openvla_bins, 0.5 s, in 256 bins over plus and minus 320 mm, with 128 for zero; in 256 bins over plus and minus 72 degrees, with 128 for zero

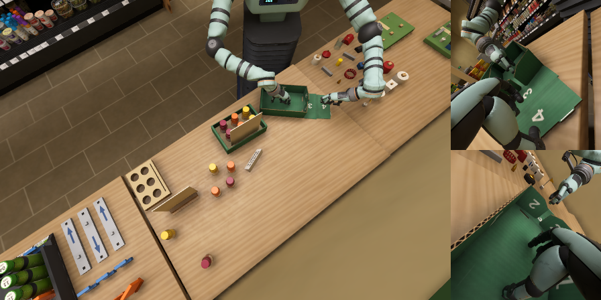R 286 -251 1063, 4 31 95, 98 19 -10, 48, tips 12 2 104, 12 88 103, 5 37 62. L 518 -233 1024, -6 30 95, 99 13 2, 28, tips 13 -11 90, 13 -68 91, 5 -36 63. Base. Camera 956, -6 -32 -95

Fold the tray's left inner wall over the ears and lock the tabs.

106 119 103 128 127 126 109 128 127 128 128 124 128 128 128 128 137 120 124 128 124 129 90 128 128 128 128 128 128 128 128 128 128 128 128
